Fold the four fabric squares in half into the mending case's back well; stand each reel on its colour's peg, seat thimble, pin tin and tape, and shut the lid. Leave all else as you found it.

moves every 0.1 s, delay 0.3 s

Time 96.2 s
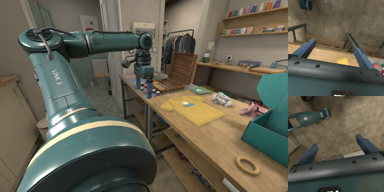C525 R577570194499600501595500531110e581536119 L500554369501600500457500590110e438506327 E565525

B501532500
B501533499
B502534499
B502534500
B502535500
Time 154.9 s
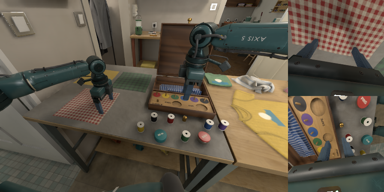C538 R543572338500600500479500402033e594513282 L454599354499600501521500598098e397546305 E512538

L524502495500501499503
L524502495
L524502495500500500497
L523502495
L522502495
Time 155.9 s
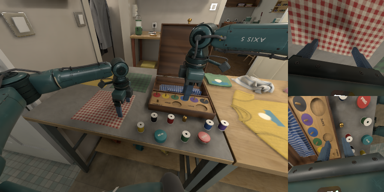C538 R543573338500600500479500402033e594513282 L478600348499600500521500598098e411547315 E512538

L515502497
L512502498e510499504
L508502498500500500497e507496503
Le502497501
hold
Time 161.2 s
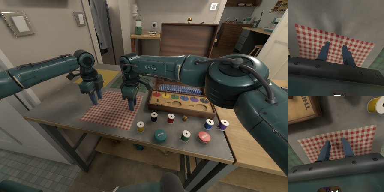C538 R487596346500600500479500402033e543531296 L442595357500600500521500598036e392545301 E512538

R500505500 L500505500
R500504500 L500504500
R500503500 L500502500
R500502500 L500502500
L500502500500500500497
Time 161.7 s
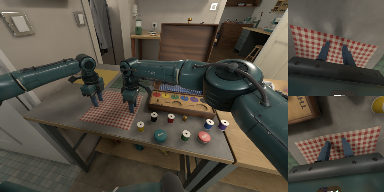C538 R487600346500600500479500402033e543533297 L442599358500600500521500598036e392546301 E512538

hold
hold
hold
hold
R500501500500500500495 L500502500500500500495
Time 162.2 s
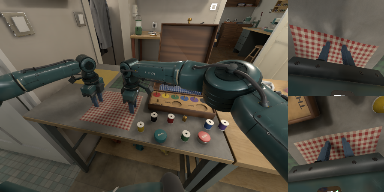C538 R487600346500600500479500402033e543533297 L442599358500600500521500598033e392546301 E512538

hold
hold
hold
R500501500499500500496 L500502500499500500496
hold
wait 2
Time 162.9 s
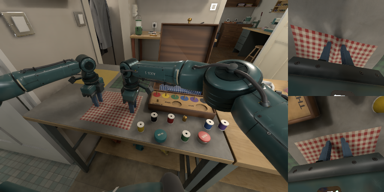C538 R487600346500600500479500402028e543533297 L442599358500600500521500598028e392546301 E512538

R500501500500500500495 L500502499500500500495
hold
hold
hold
R499501500500500500496 L500502500500500501496
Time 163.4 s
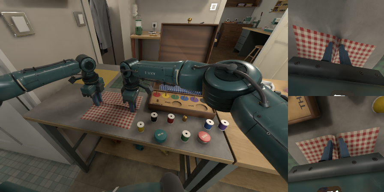C538 R487600346500600500479500402020e543533297 L442599358501600500521500598019e392546301 E512538

hold
hold
R500501500
R500501500500500500492 L500502500499500500492
R500501500500500500492 L500502500499500500492
hold
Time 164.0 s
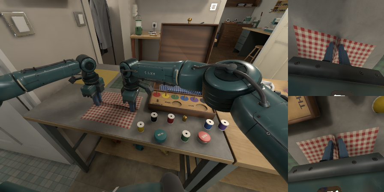C538 R487600346500600500479500402016e543533297 L442599358500600500521500598016e392546301 E512538

R500501500499500500495 L499502499500500500495
hold
R500501500500500500500
L500502500
hold
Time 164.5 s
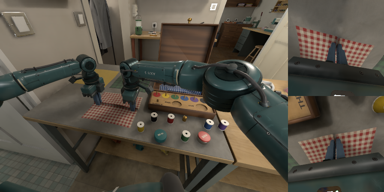C538 R487600346500600500479500402002e543533297 L442599358500600500521500598004e392546301 E512538

hold
hold
R499497500 L500497499
R499492500 L500492499
R500487500 L500488500
R501486500 L500487499
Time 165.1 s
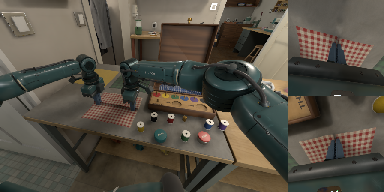C538 R487600346500600500479500402002e543533297 L442599358500600500521500598002e392546301 E512538

R500486500 L500486499
R500485500 L499486500
R500485500 L500485500
R501485500 L501484500e501491500
R501483500 L501484500
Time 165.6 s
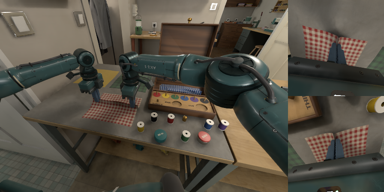C538 R487594346500600500479500402002e543530296 L442593357500600500521500598002e392545301 E512538

R500482500 L500484499
R500483500 L500483499
R500483500 L500482500
R501482500 L501482500
R501482500 L501482500
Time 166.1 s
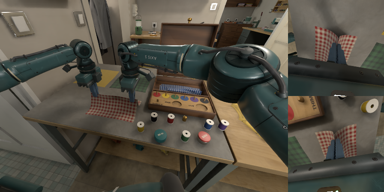C538 R487585346500600500479500402002e543526295 L442584357500600500521500598002e392541302 E512538

R501482500 L501482500
R501481500 L502482500
R504480502 L505481501
R508479503501500500500 L509479502501500500500
R515478505502500500500 L514477504502500500500
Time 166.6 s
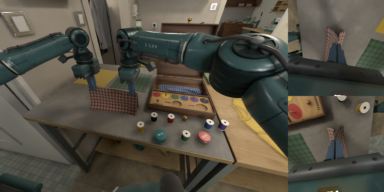C538 R488575346500600500479500402002e542522294 L442575357500600500521500598002e393538302 E512538

R521476506503500499500 L520476507504500499500
R526477507504500499500 L526477509504500499500
R530478509505500499500 L530478510505500499500e520487512
R533480511505500499500 L533481511505500499500e522486512
R535483511505500499500 L535484511506500499500e524487512
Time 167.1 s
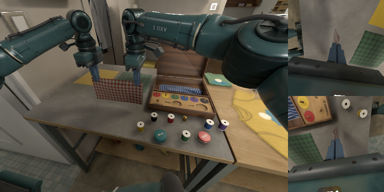C538 R495563348501600503479504402002e545516292 L450563359501600504521496598002e398534306 E512538

R534489511505500499500 L534489512506499499500
R534494511506500498500 L534493512506500499500
R535497511506500498500 L535497512506500498500
R537499512506500499500 L537499512506500498500
R539499513507500499500 L539499512507500498500
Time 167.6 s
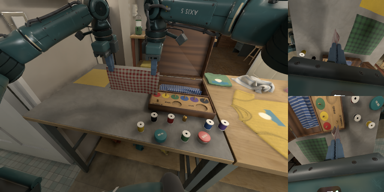C538 R510555353502599512479512403002e559509291 L466555364502599512521488597002e411528313 E512538

R541499513507500498500 L541499513508500499500
R543499513508500498500e529495490 L542499514508500498500
R543499514508500498500 L543499515508500498500
R543499515508500498500 L543499515509500498500e532494505
R541499516508500498500 L542499516509501498500
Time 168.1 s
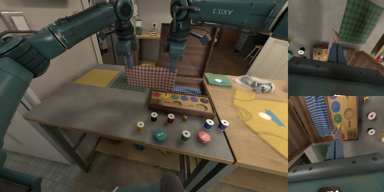C538 R533554361506597525480525405002e574508288 L488554371505597525520475595002e425526318 E512538

R539500516508500498500 L538498517509500498500
R536499517508500498500 L535499517508500498500
R532499517508501499500 L531499517508500498500
R527499517508501499500 L528499517508500499500
R524500518507500498500 L524500518507500499500
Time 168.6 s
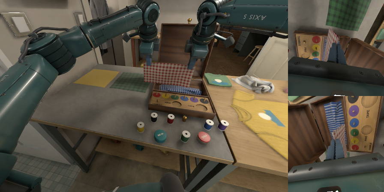C538 R555554369509592538481539410002e588508283 L510553379508592539519461590002e442525320 E512538

R522502519507500498500 L521501519507500498500
R520504520507500499500 L519503520507501498500
R519505521506500499500 L519505521507501499500
R518507520506500498500 L518507520507500499500
R516508520506500498500 L516508520506500499500
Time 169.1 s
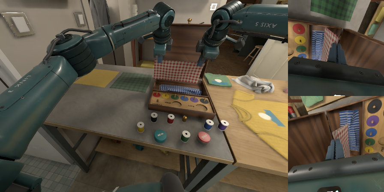C538 R568555378511586550482551416002e593511282 L523554389511586550518449584002e457525320 E512538

R513508518506500499500 L512507518506500499500
R510508516505500499500 L510507516505500499500
R507508513504501499500 L507507513505500499500
R505506511504501499500 L505507511504500499500
R503506509504500499500 L503506510503500499500
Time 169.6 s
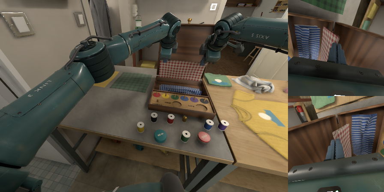C538 R577558389512580559483560422002e593516284 L531558399512580559517440578002e469529317 E512538

R502506508503500499500 L502506508503500499500
R502506508503500500500 L502506507503500499500
R501506507 L501506507
R501506505502500500500 L501505506502500500500
R501505505502500499500 L501505505502500500500
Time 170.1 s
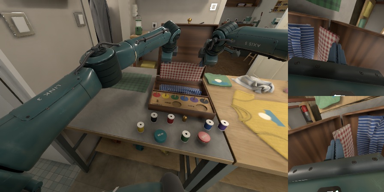C538 R579562394514576563484565426002e592520286 L534561404514576564516435574002e474532316 E512538

R501505504 L501505504502500500500
R501505503501500500500 L501506503
R501505502501500500500 L501506502501500499500
R500505501 L500504501501500499500
R500503501501500500500 L499502501
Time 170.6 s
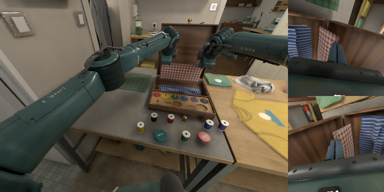C538 R579565397514574566484567428002e591522287 L534564407514574566516433572002e476534316 E512538

R500501500
hold
hold
L500500500
hold
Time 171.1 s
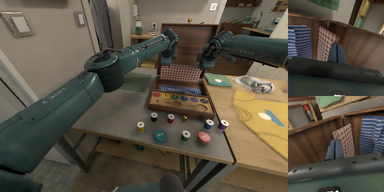C538 R579566397514573567484568429002e592523287 L534566408515573566515432572002e476535316 E512538

R500501500
R500504500 L500504500
R500508500 L500508500
R500509500 L500510500
R500509499499500500500 L500509499
R500508499 L499508498
R500507499 L499507498499500500500
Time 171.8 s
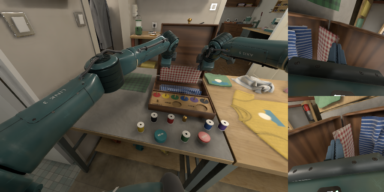C538 R579568397514573567484568429002e592524288 L534567408515573567515432572002e475536316 E512538

R500506499499500500500 L499506498
R500505498 L500505498499500501500
R499504497499500500500 L499505497498500501500
R499504496498500500500 L499504495
R499503494497500501500 L499503493497500501500
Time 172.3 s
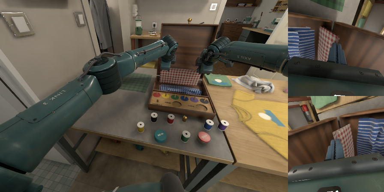C538 R579572396514574566484567428002e592525288 L534571407515574566515433572002e473538317 E512538

R498503492496500501500 L498503492496500501500e497495501
R498502491495500501500 L498502491495500501500
R497502490495500501500 L497502490495500501500
R498503490495500501500 L498503490495500501500
R498504490495500501500 L498504490495500501500
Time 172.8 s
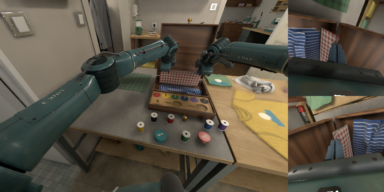C538 R578574393513578562484563424002e593525287 L534573403513578562517437576002e472537318 E512538

R498504491495500501500 L498504491495500501500
R498504491496500501500 L498505492496500501500
R498504492496500501500 L498505492496500501500
R498505492496500501500 L498506492496500501500
R498506492496500501500 L498506492496500501500
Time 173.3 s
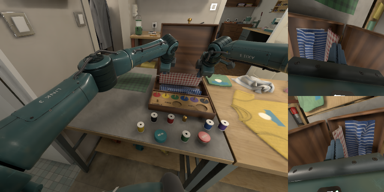C538 R577576388512583554483556419002e594524287 L532575398512583555518444581002e470536318 E512538

R499507492496500501500 L498506492496500501500
R499507492495500501500 L499506492496500500500
R498507492496500501500 L498507492496499501500
R498507492496500500500 L498508492496499501500
R499508492496500500500 L499508492496500501500
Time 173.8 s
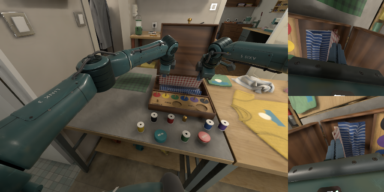C538 R577578384511586549482550416002e595524286 L531578394511586549519450584002e468537319 E512538

R498509493497500501500 L498509492496500501500
R498509493497500501500e501499499 L498509493497500500500
R498509492497500501500 L498509493497500500500
R498509493497500501500 L498509493497500501500
R499510493497500501500 L499509493497500501500
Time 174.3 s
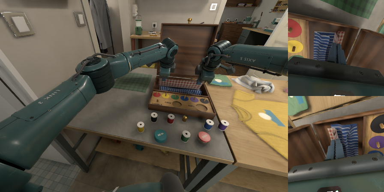C538 R576582380510590543481544412002e596525286 L531582390509590543519456588002e467539319 E512538

R499509494497500500500 L499509493497500501500
R499508494498500500500 L499509494
R498508494498500500500 L499509494498500500500
R499508495498500501500 L499508495498500500500
R499508495498500501500 L499507495498500500500
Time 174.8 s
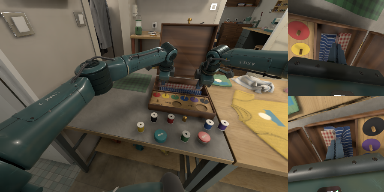C538 R575587377508592538480539410002e597526285 L530587387508592538519461590002e466541320 E512538

R499507495498500500500 L499507495498500501500
R499507495498500500500 L499507495498500501500
R499507496 L499508496498500500500
R500507497499500501500 L499507497
R500504498499500500500 L499504498499500500500
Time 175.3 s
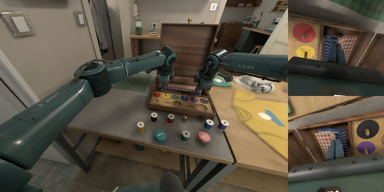C538 R574592374508593535480536409002e598527285 L529591384507593535520464591002e464543321 E512538

hold
L500500500
hold
R500500501500500500514 L500500500500500500514
R500500502 L500499502
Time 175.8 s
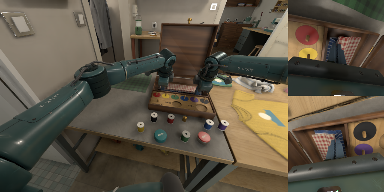C538 R574594372508594533480534408002e598528285 L529593382507594533520466592002e463544321 E512538

R500499503 L501499504
hold
L501499500
R500496498 L499495498
R500491496 L498491496
R499486494 L498487494
